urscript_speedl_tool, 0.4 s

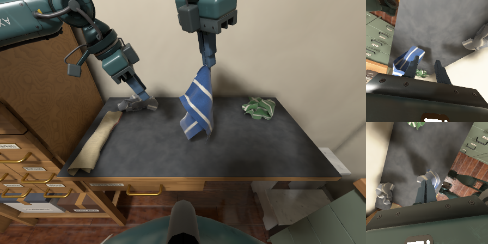R 59 123 348, 22 96 15, 58 -1 -81, 2. L -112 214 365, 39 91 15, -34 0 94, 40. Base. Head 0 42. Camera 1290, 0 67 74, 100 0 0

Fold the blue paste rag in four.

speedl(in_tool([0.000, 0.000, 0.000, 0.00, 0.00, 0.00]), a=5) # right
rq_move(245) # right
speedl(in_tool([0.000, 0.000, 0.000, 0.00, 0.00, 0.00]), a=5) # left
rq_move(161) # left
set_base([0.043, -0.128, -0.004])
set_head([0.00, 0.00])
